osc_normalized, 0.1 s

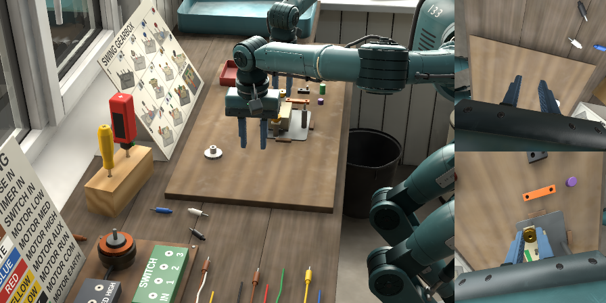R 469 -56 82, 0 0 -100, -100 6 0, 23. L 491 305 143, -1 0 -100, 100 0 -1, 32. Base. Camera 288 1635 973, 16 -83 -54, -98 -18 -2

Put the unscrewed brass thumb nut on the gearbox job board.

[0.000, 0.000, 0.000, -0.001, 0.002, 0.047, 1.00, 0.000, 0.000, 0.000, 0.000, 0.000, 0.000, 0.42, 0.000, 0.000, 0.000]
